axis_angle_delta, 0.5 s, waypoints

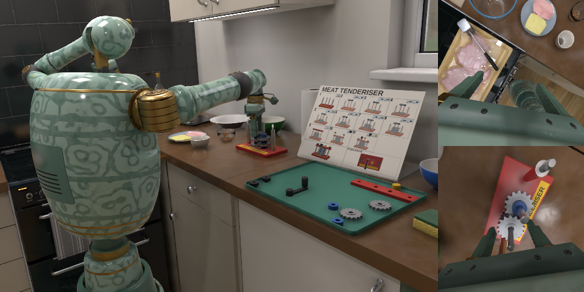R 646 -169 80, 0 0 -100, -96 -28 0, 64. L 336 330 284, 29 0 -96, 0 -100 0, 110. Base. Camera -594 -989 446, 74 61 -27, 62 -78 -6

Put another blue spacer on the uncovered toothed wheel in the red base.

right position: -1.1 -1.4 6.0; rotation: -0.24 -0.07 -0.97 0.5
left position: 0.0 0.0 0.0
base: 0.0 0.0 0.0
